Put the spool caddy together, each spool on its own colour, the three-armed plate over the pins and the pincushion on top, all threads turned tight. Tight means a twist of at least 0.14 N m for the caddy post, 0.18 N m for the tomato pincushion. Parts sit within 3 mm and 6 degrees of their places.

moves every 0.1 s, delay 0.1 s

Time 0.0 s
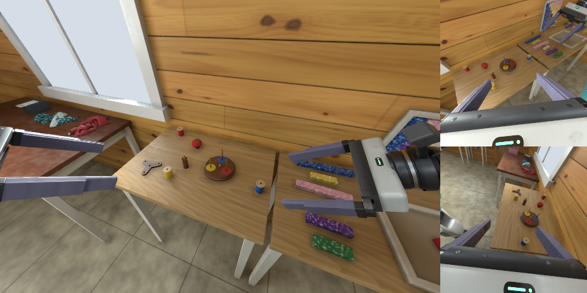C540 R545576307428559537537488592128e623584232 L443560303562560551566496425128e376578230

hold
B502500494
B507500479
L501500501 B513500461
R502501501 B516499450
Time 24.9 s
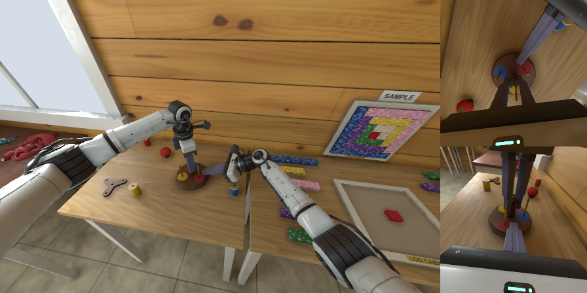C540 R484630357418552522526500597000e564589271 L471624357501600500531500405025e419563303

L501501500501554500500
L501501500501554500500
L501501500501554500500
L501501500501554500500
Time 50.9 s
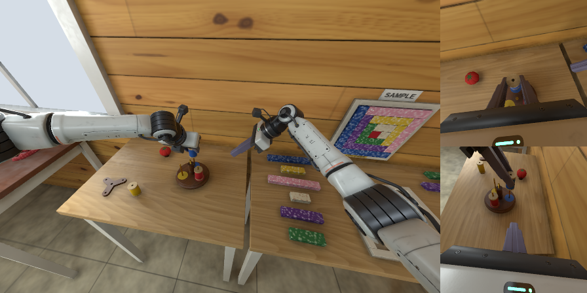C540 R516610365438576517526500597000e576569281 L473609370511581557598499482034e400539297

L500533500e505510503
L500531500
L500523499
L500514499500500500511
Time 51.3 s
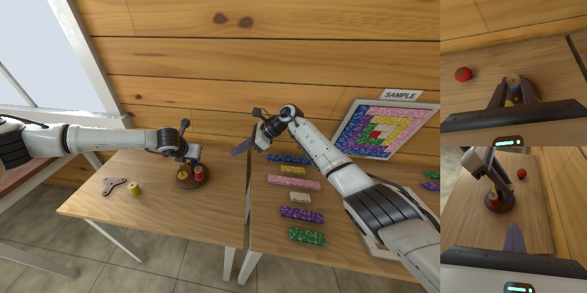C540 R516610365438576517526500597000e576569281 L473622370511581557598500482034e402543298

L500506500
hold
hold
hold
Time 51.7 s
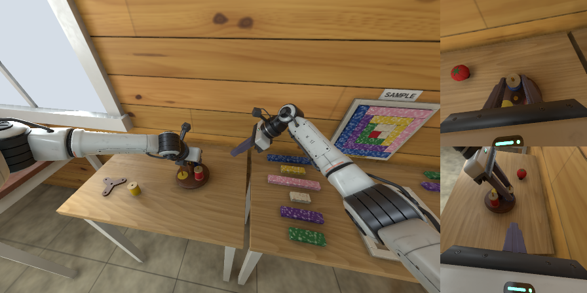C540 R516610365438576517526500597000e576569281 L473625370511581557598500482045e403545299

hold
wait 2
L500488498
L498475496
L491467494500497500500
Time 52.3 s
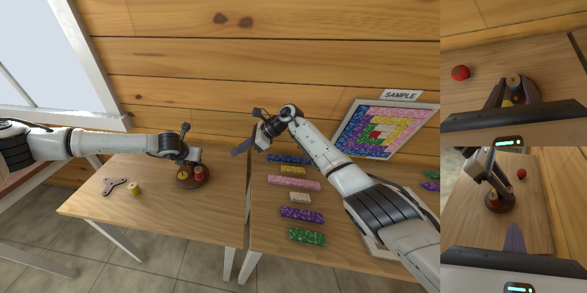C540 R516610365438576517526500597000e576569281 L473623369511581557598500482045e402545298

L482468493500494500503
L468478492499489500500
L456490491499483500506e481492485
L451496487499481500500
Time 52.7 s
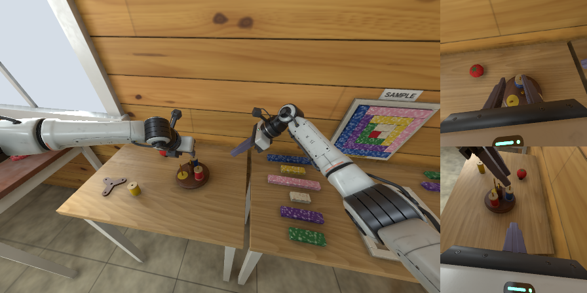C540 R516610365438576517526500597000e576569281 L465610366505581558600499491045e396540294

L451497483499481500503
L455498479499481500500
L460499476499481500503
L462499472499481501500
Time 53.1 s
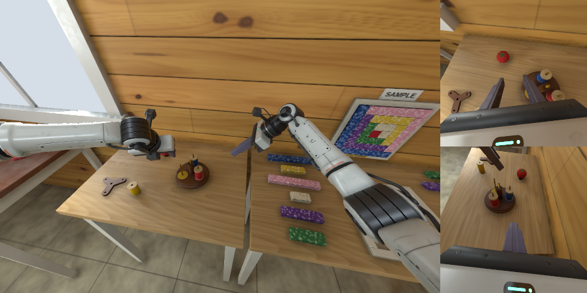C540 R516610365438576517526500597000e576569281 L445608359490582556598499520053e387539286

L463498468499481501504
L464499466499481500500e486497481
L466501466498481500500
L471506470498481500500
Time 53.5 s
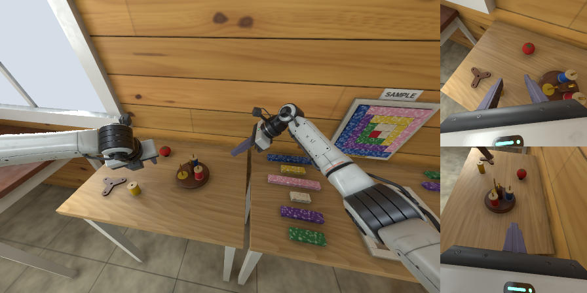C540 R516610365438576517526500597000e576569281 L428608345475583550588499547060e380539277

L477512476499483500500
L485516486499487501500
L493517493499491501500
L498510498499495500500
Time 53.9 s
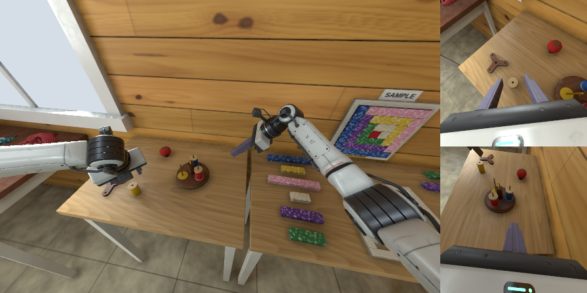C540 R516610365438576517526500597000e576569281 L418613335464583541574499567060e378541274

hold
L500500500500500500500
hold
L500502500
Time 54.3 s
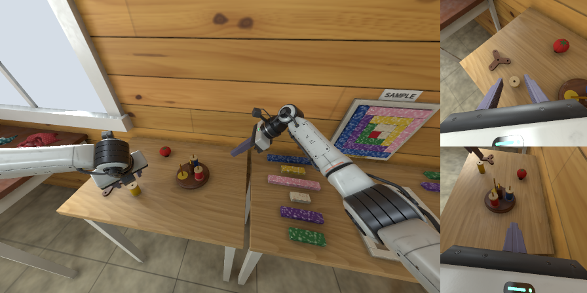C540 R516610365438576517526500597000e576569281 L418615334461584539571500570060e378541275

L499512501
L498523503500500500490
L497527503
L497526503
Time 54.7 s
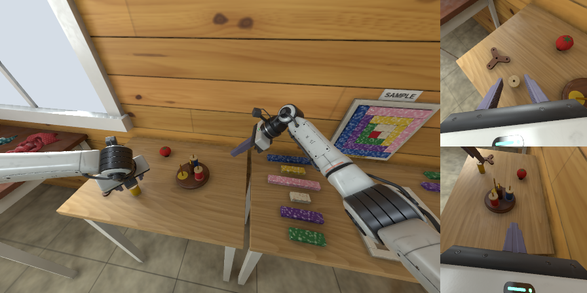C540 R516610365438576517526500597000e576569281 L417622335461584539571500570060e379543276

L498521502
L499516502
L499509501
hold
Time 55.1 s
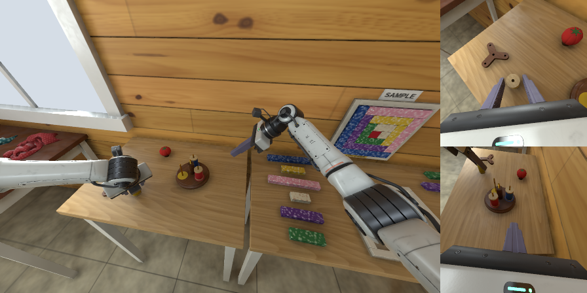C540 R516610365438576517526500597000e576569281 L416630336461584539571500570050e380546277

hold
L500499500500500500481
hold
hold
hold
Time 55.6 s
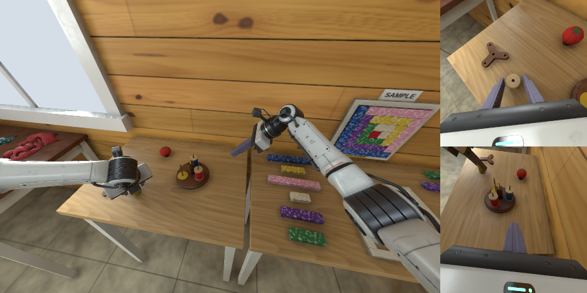C540 R516610365438576517526500597000e576569281 L416630336461584539571500570050e380546277

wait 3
L500500500500500500494
hold
hold
L503491502500507500500
L507483504500513500500
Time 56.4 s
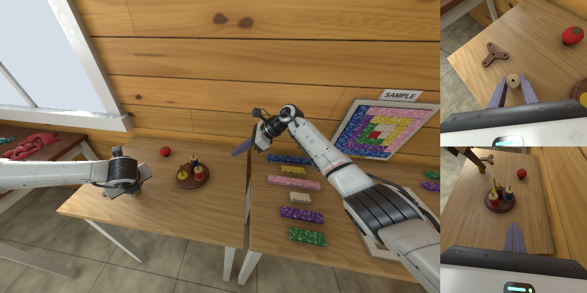C540 R516610365438576517526500597000e576569281 L416630336462584539572500569035e380546277

L512481506500516500500
L516483507500517500500
L520488509500518500500e496493496
L523492511500518500500e500494501
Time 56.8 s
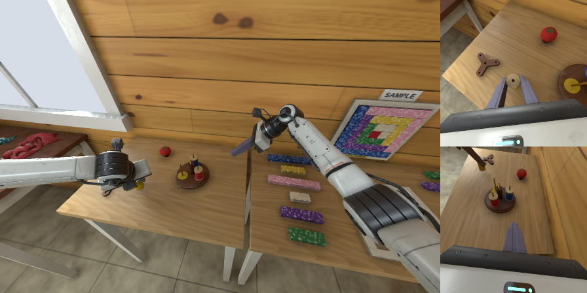C540 R516610365438576517526500597000e576569281 L422622339473584548587500549035e377544273

L526493512500518500500e502496504
L528493512500518499500
L526491511501518499500
L524488509501517500500
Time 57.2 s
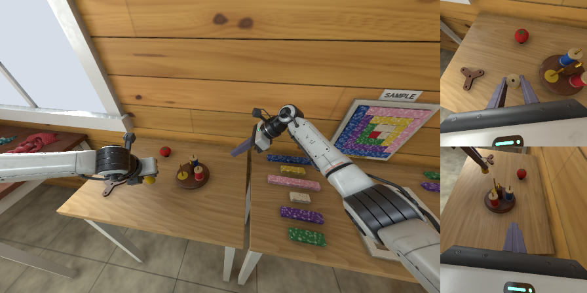C540 R516611365438576517526500597000e576569281 L433619344487584553597500524035e378542275

L522485508500517500500
L520484508500518499500
L519482508500518499500
L519481507500518500500
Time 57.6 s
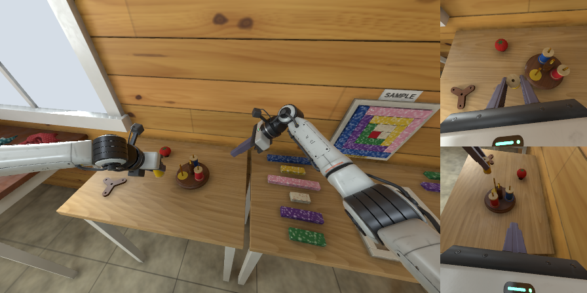C540 R516611365438576517526500597000e576569281 L442613348502583555600500497035e378541274

L520480507500518500500
L519482506500518500500
L519485506500518500500
L519490506500518500500e502493503
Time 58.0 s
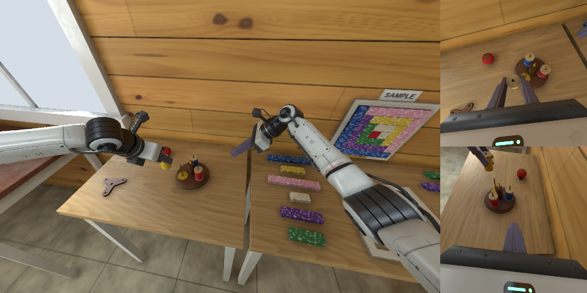C540 R516611365438576517526500597000e576569281 L451605351516584553596500471035e378539274

L520495507500518500500
L521499507500517500500
L519504506500514500500
L515506505501511500500
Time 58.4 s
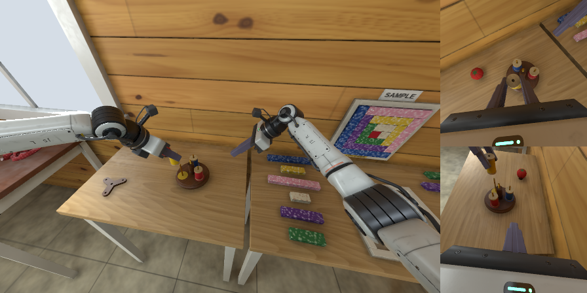C540 R516610365438576517526500597000e576569281 L460603354529584546585500447035e380536277

L508505503
L502502501500502500500
hold
hold
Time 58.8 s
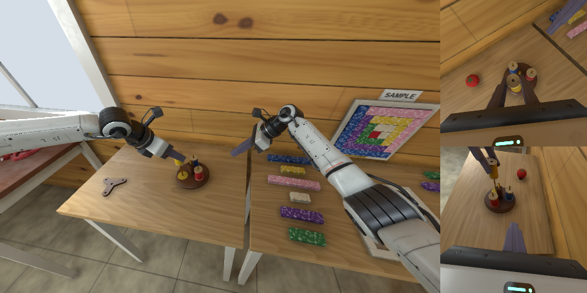C540 R516610365438576517526500597000e576569281 L463605355533583544580500440035e382537280

L500502499
L500504499
L499505500
L499504500
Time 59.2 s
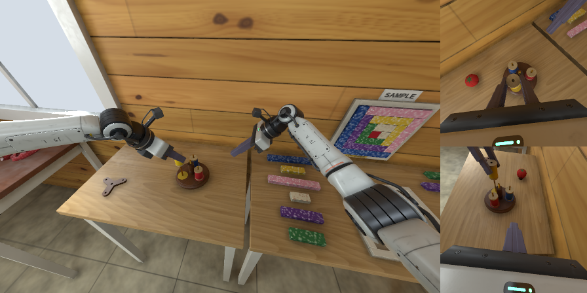C540 R516610365438576517526500597000e576569281 L463606354533583544580500440035e382537280

L500505500
L500506500
L500504500
hold
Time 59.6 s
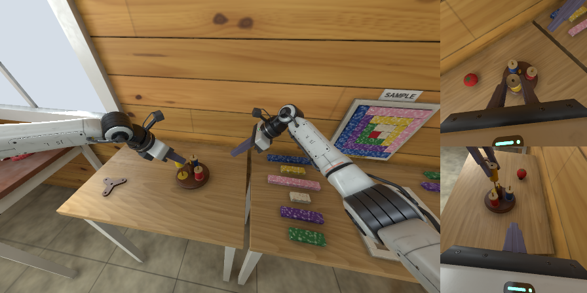C540 R516610365438576517526500597000e576569281 L463608355533584544580500441035e382538280

hold
L500514500500500500490
L500527500
L500533500
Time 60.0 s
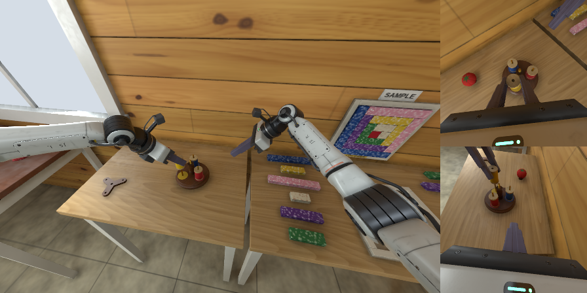C540 R516610365438576517526500597000e576569281 L463612355532584544580500441035e382539280

L500531500e504508505
L500523499e503503504
L500514499500500500510e503503503
L500506500
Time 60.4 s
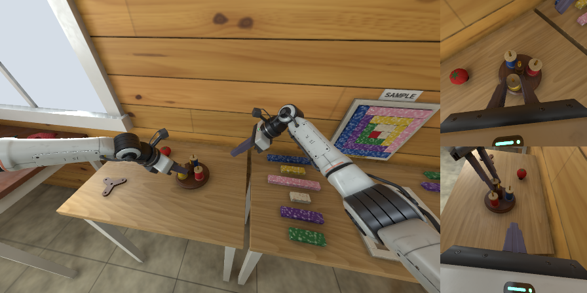C540 R516610365438576517526500597000e576569281 L463624354533583544580500441035e384542282

hold
hold
hold
hold
L499488499500500500503
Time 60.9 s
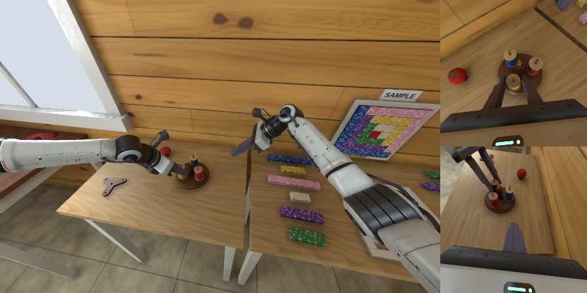C540 R516610365438576517526500597000e576569281 L463625354533584544580500441045e384542283

L497475498
L492469500500498500500
L486472505500495500500
L478482514500490500500
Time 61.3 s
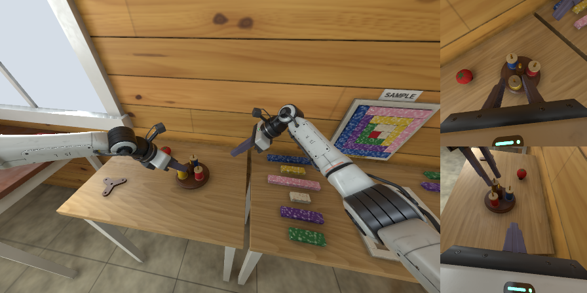C540 R516610365438576517526500597000e576569281 L461616354532583545581500442048e382540280

L471494522500484500500
L467501527500481500500
L465504528501480500500e503498503
L464505527501480501500
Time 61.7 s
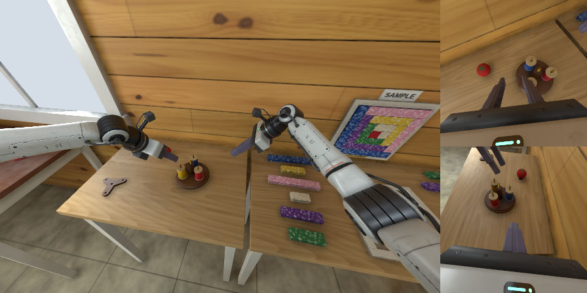C540 R516610365438576517526500597000e576569281 L449611363522583550592500460048e381539278

L464504527501481501500
L464504523501481500500
L463505518501481500500
L462505512501481501500
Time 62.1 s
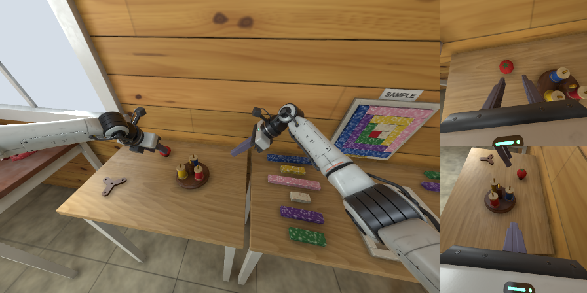C540 R516610365438576517526500597000e576569281 L433613374506583555599500488048e382539280

L462505506500481501500
L463504500501481500500
L464504495501481500500e495500495
L468505490500482501500e497499496
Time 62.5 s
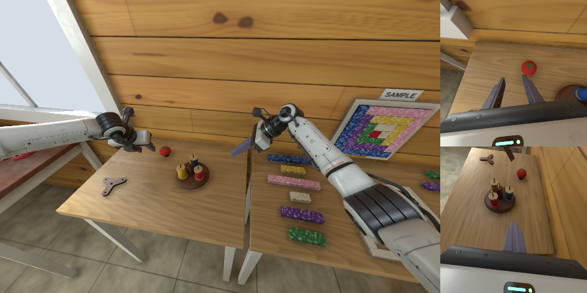C540 R516610365438576517526500597000e576569281 L417615377490583556599500517048e382540280

L472504488500481501500e497499497
L474504485501481500500
L473504483501481500500
L473504480500481501500
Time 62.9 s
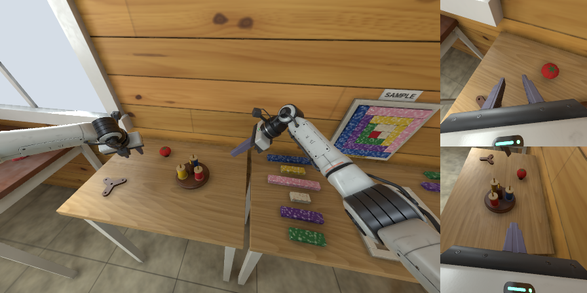C540 R516610365438576517526500597000e576569281 L404617371475582551590500544048e380541277

L473504477500481501500
L473504475500481500500
L472505472500480500500
L473505470500481500500
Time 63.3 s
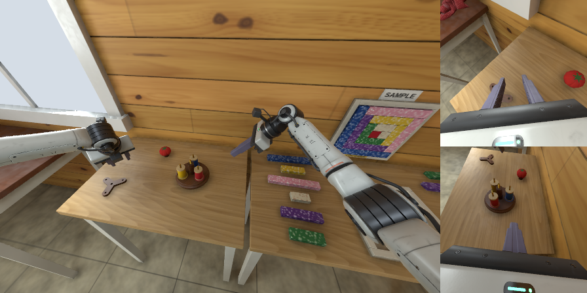C540 R516610365438576517526500597000e576569281 L392619362461582542573500568048e378542274

L475504470500483500500
L482503477500487501500
L489502486500492501500
L495501494
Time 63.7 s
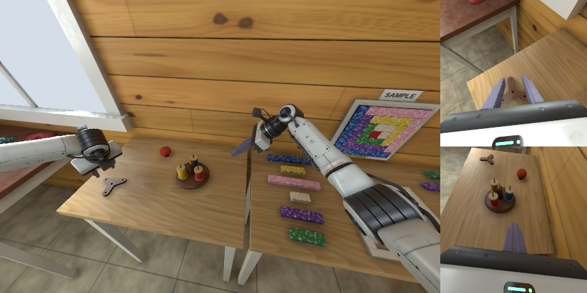C540 R516610365438576517526500597000e576569281 L382621349451581532554500584048e375542269

L498500498500499500500
hold
hold
L500511500
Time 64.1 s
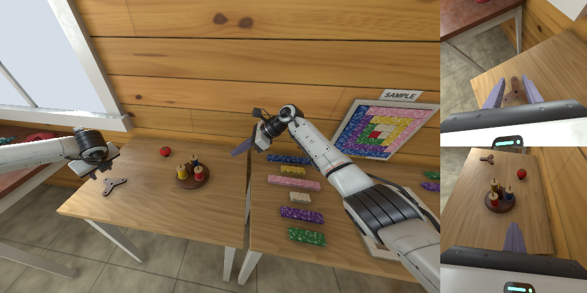C540 R516610365438576517526500597000e576569281 L380621348450581530552500586048e374543268

L499520501500500500492
L498522501
L499518501e503500506
L500515501
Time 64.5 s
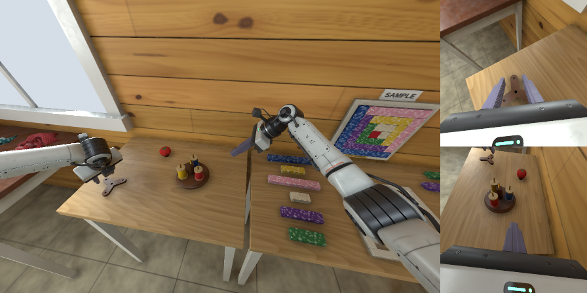C540 R516610365438576517526500597000e576569281 L380629348450581530551500586048e375544270

L499513501
L499512500
L500510500
L500506500
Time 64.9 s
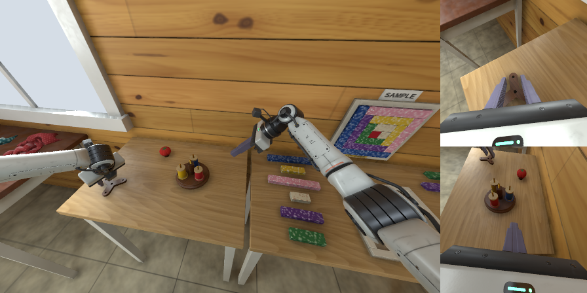C540 R516610365438576517526500597000e576569281 L380634348450581530552500586040e377545272

hold
hold
L500499500500500500479
hold
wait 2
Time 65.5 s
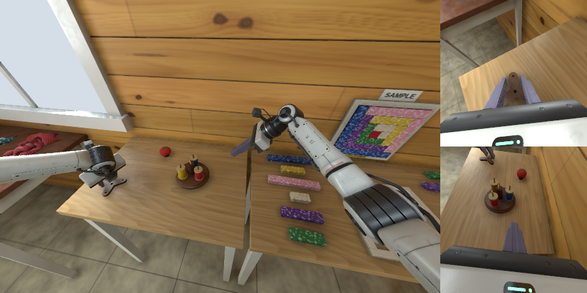C540 R516610365438576517526500597000e576569281 L380635348450581530552500586040e377545273

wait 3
L500500500500500500491
hold
hold
L504489503500503500500
L509478509500507500500
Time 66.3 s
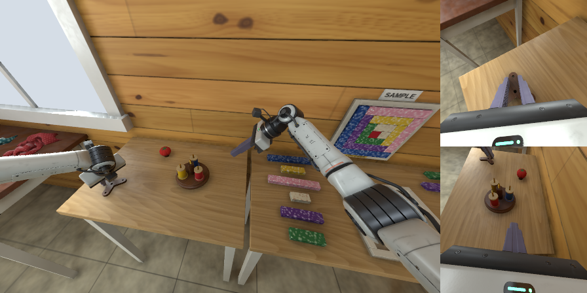C540 R516610365438576517526500597000e576569281 L380635348450581530552500585025e377545273

L518474520500511500500
L528476531499514500500
L534481540500515500500
L535485543500515500500
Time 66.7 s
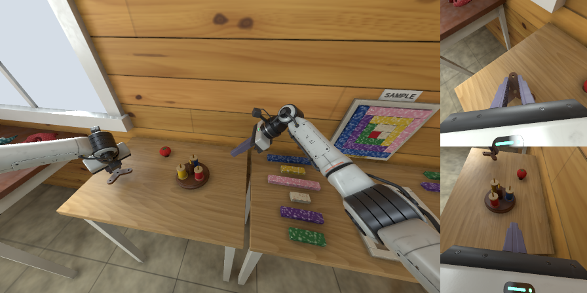C540 R516610365438576517526500597000e576569281 L389624359456581538566501575025e378543274

L536487543500515500500e520494527
L538488542501515499500
L542486537501515500500
L546486530501516500500
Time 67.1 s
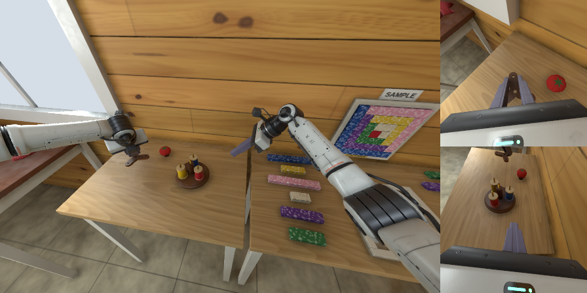C540 R516610365438576517526500597000e576569281 L405618377466582547581500558025e386541285

L551485520501518500500
L553484509500519499500
L554484496500518499500e506493505
L552486485500516500500e504491503
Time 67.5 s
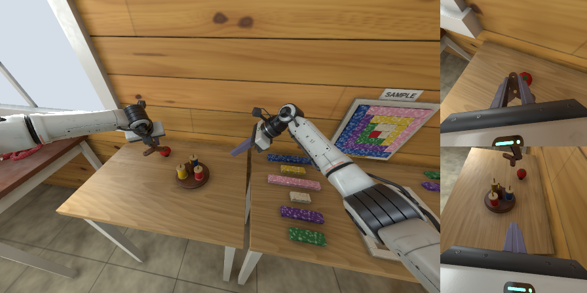C540 R516610365438576517526500597000e576569281 L427611384480581554594500535025e393540292

L550487477500515500500e502491501
L548488472500514500500
L547488471500514499500
L547490471499515499500
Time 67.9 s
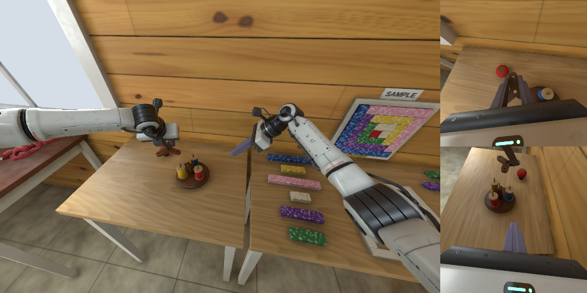C540 R516610365438576517526500597000e576569281 L449605374492581558599500513025e394536292

L547497476499514500500
L544504484500513500500
L534509492500510500500e514499510
L521509498500507499500e510501507
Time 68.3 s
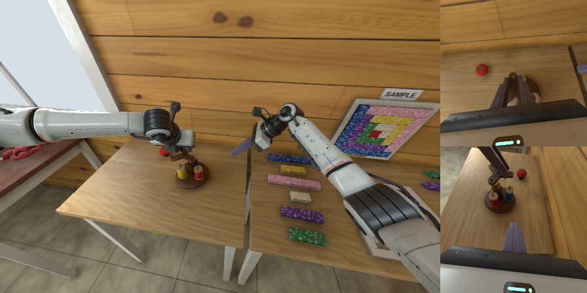C540 R516610365438576517526500597000e576569281 L469605365504581558600500492025e398536295

L509505501
hold
L500500500500500500500
hold
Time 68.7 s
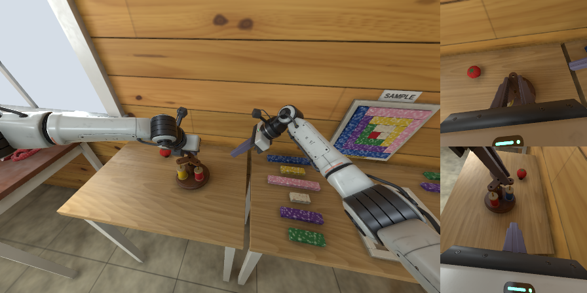C540 R516611365438576517526500597000e576569281 L473608365507581558599500488025e400537297

L500500500
L500502500
L500505500
L500507500
L500508500
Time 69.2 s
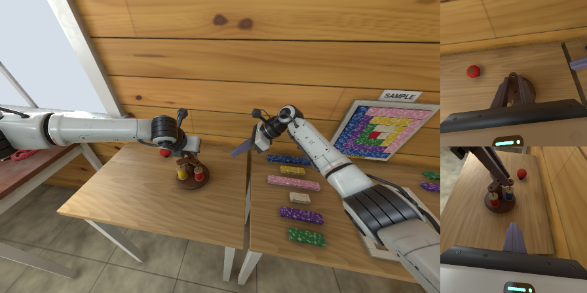C540 R516611365438576517526500597000e576569281 L473610365507581558599500488025e401538297

L500509500
L500508500
L500505500
hold
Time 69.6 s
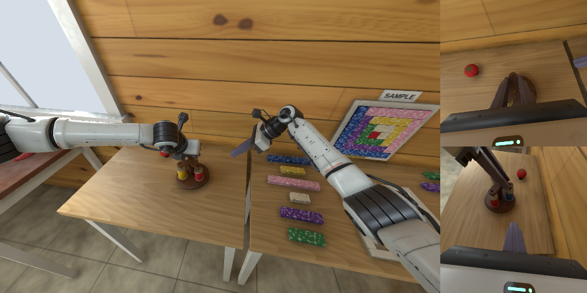C540 R516611365438576517526500597000e576569281 L473613365507581558599500488025e401540298

hold
hold
L500504500
L500507500500500500512
L500506500
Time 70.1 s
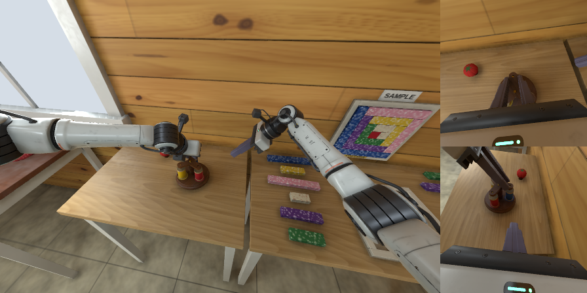C540 R516611365438576517526500597000e576569281 L473614365507581558599500488025e401540298

hold
hold
hold
hold
R491504497501501502500 L499490495500501500500
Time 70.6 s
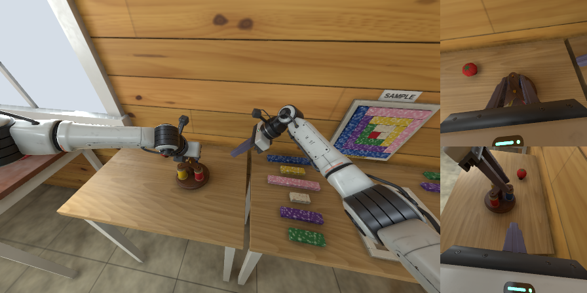C540 R516611365438576517526500597000e576569281 L473615365507581558599500488037e401541298

R481508494501502504500 L496480492500502500507
R470512491502502507500 L485479500501503500500
R463514490503502509500 L474486511502504500517
R463515490503503510500 L466498521502504500500e478497482
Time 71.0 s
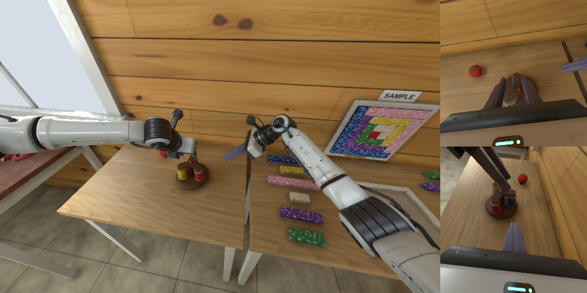C540 R506615362433571520528500596000e576575279 L468608365509580559599500485053e397539295

R467512491502503509500 L463508528501504500509e485501487
R477509493502502506500 L462513532501504499500e489505490
R486504496502501504500 L462515532502503499509
R494503498 L461515531502503500500
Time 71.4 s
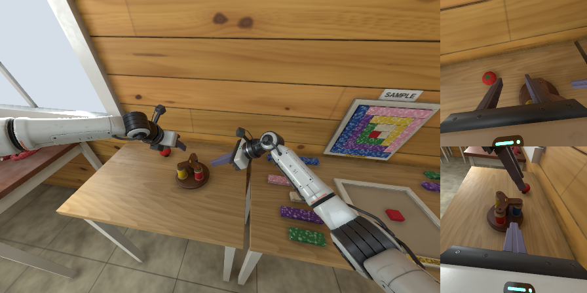C540 R494619358426563525532500595000e573585273 L452611377513579560598500479071e390538289

L462513531502503500508
R500500500 L466512528502503500500
L472510524501503500500
L481507517501502500500
